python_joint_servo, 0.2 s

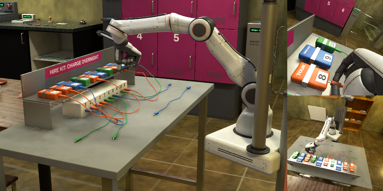R joints -23 37 61 -70 97 80, 766 145 944, 20 3 -98, 24 -97 2, 0, tips 23 54 154, 27 79 157, 9 64 89, -14 60 80, -31 59 73. Torso joints 360. Base. Camera -797 1453 1401, 70 -66 -28, -68 -73 0
arm.servo_j([-0.410, 0.642, 1.063, -1.216, 1.694, 1.395])
arm.gripper.move(0.000)
arm.move_thumb(0.023, 0.054, 0.154)
arm.move_index(0.027, 0.079, 0.157)
arm.move_middle(0.009, 0.064, 0.089)
arm.move_ring(-0.014, 0.060, 0.080)
arm.move_little(-0.031, 0.059, 0.073)
torso.move(0.360)
base.move(0.000, 0.000, 0.000)

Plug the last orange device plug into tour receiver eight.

arm.servo_j([-0.410, 0.654, 1.045, -1.219, 1.703, 1.388])
arm.move_thumb(0.028, 0.079, 0.140)
arm.move_index(0.031, 0.054, 0.141)
arm.move_middle(0.009, 0.063, 0.089)
arm.move_little(-0.030, 0.059, 0.073)
